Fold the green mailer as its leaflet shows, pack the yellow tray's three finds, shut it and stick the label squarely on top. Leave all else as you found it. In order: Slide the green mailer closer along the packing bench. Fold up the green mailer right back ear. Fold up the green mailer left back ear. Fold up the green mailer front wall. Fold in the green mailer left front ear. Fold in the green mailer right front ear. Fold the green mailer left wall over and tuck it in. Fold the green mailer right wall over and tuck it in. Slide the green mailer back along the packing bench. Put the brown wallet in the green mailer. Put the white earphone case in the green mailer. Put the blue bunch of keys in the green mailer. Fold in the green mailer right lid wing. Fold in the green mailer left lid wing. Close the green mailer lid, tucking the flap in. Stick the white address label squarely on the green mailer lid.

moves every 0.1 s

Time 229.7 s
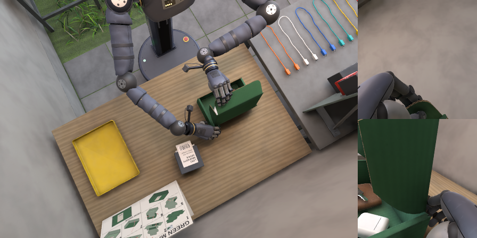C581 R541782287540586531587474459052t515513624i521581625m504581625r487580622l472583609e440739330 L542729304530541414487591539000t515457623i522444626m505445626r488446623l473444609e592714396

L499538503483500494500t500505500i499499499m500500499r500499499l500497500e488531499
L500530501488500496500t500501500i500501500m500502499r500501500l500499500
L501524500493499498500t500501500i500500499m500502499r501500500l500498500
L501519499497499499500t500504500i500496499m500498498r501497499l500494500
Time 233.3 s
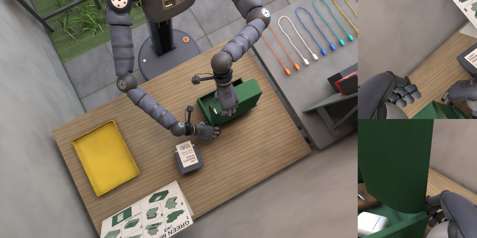C581 R541782286540586531588474459052t515513624i521581625m504581625r487580622l472583609e440739330 L541729302503600494465506594053t515487624i521418625m504419625r487418622l473416609e581709387

L480540540500500500500
L485543531496500498500m501498500
L490547522491500496500
Ri500498500 L496545510485499494500i501493501m501494501
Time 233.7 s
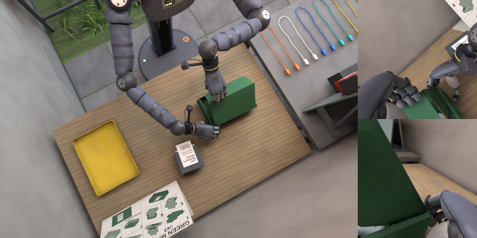C581 R540782286540586531587474459054t515513624i520586625m504581625r487580622l472583609e440739330 L534742317506599484466517592049t515488624i520425625m504423624r488420621l473416609e586721393

Ri501494500 L501538501481500493500i501491501m500493502r500497501e508525517
Ri502490500 L505529493488500496500i501489501m500491502e505515511
Ri503487500 L508524487499500500500i501486501m500489503r500494501
Ri504484501 L510523482506500502500i501483501m500486503
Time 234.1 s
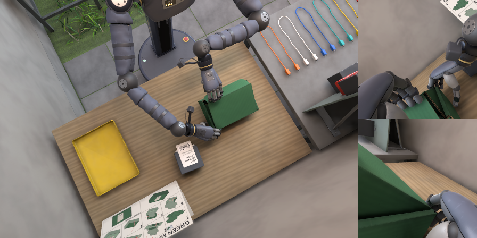C581 R541782285540586531587476457058t515513624i515592624m503581625r487580622l472583609e441738329 L533751317513593465467537587045t515488624i520429624m504427623r488424620l473416609e588728397

Ri506480501 L511525481508500503500i502480501m500483504
Ri508476501 L509527485504500502500i502476501m500481504r500488503
Ri509473501 L508531491498500499500i502471502m500475506r500484504
Ri509470501 L507533494494500497500i502468502m499471506r500481504
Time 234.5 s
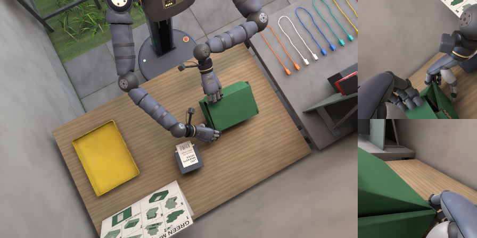C581 R540783284539586532586478454059t515513624i514594623m503581625r487580622l472583609e442738329 L533755316513593466468537587040t515488624i520434622m504432621r488427620l473416609e587730398

Ri509467500 L507533495492500497500i502465501m499469505r500481503
Ri509465499 L507531494492500498500i503462500m499466505r500480502
Ri509463498 L508527494494500498500i503460499m499465504r500479502
Ri508461498m501500500 L509520490497499499500i503461498m499466503r500480501e502505505
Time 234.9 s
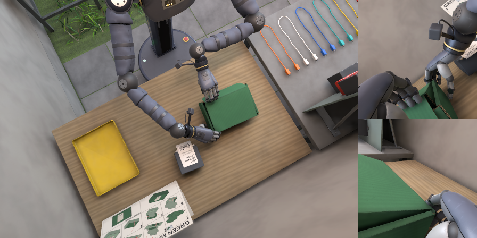C581 R540782282540586532585477453058t515513624i515592623m503581625r487580622l472583609e441738329 L531762319518586452470551581047t515488624i521427624m504426623r488421621l473416609e587737402

Rm502499500 Li503463497m499466502r500481501
Ri508462497 Li503465497m499468502
Ri508461497 Li503466497
L513512484504500501500
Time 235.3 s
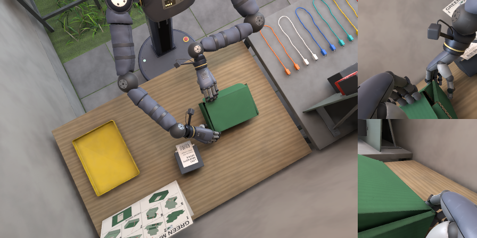C581 R540782282541586531585477453058t515513624i515592624m504581625r487580622l472583609e442737329 L531762320519584450470554579053t515488624i520422624m504420624r488415622l473416609e587737402

Ri509461496
Ri509460496 Li504468496r500488500
Lr500489500
L513514484m499473501r500490500
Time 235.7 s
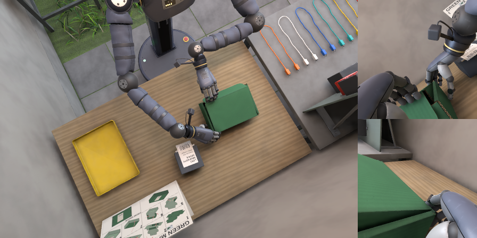C581 R540782282541586531585477453057t515513624i515591624m504580625r487580622l472583609e442737329 L531762320518584449470554579054t515488624i520420625m504418624r488414622l473416609e587737402

Ri508460495 L511513489r500491500
Rm502500500 L508512495m499474502r500492500
Ri508461495m502500500 L506509500m499476502r499494500
L504507504i504474496m499479502r499497500
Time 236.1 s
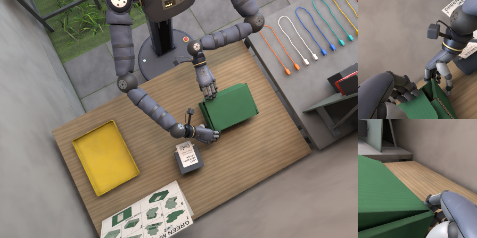C581 R540782282541586531585476454055t515513624i520587625m505580625r487580622l472583609e441738329 L530763324518585450470553579061t515488624i521412625m504413625r487408622l473416609e587739403

Ri505463494m499500500 L502503506m499481501
Ri502465493 L501500507i504482497m499484501r500508500
Ri500471493 L500488506i499508502m500481502r501509500e503492497
Ri499478494 L500475504i497522504r501508499e503485492
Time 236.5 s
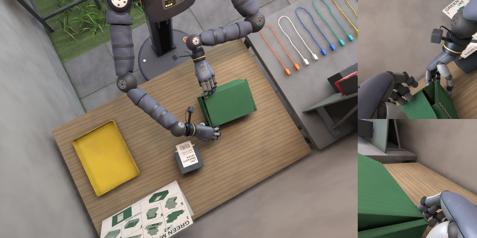C581 R541782285541586531586474457047t514512624i527567624m504580625r487580622l472583609e440739329 L529758329518585451470552580067t515488624i523400624m504414626r487415622l473416609e587738403

Ri498485495 L500460501i497522503m500482502e502481489
Ri497490497 L501453497i498513501m500487501e501477487
Rt501504501i498496499 L504449490i499506500m500495500e501473486
Ri499502501 L507448485m500511499e500472486
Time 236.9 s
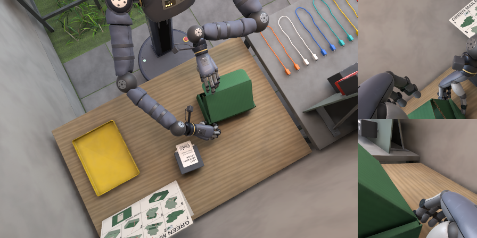C581 R541782286540586531587474459042t514512624i525557621m504580625r487580622l472583609e440739330 L529739327518586453470551581064t515488624i521418626m504400627r488418621l473416609e588729398

Rt502504501i500506502 L508453482m500517498e500474488
Ri500513503 L508462482m500515498e500478491
Rt501502500i499518503 L506478488
Ri498515502 L502492495
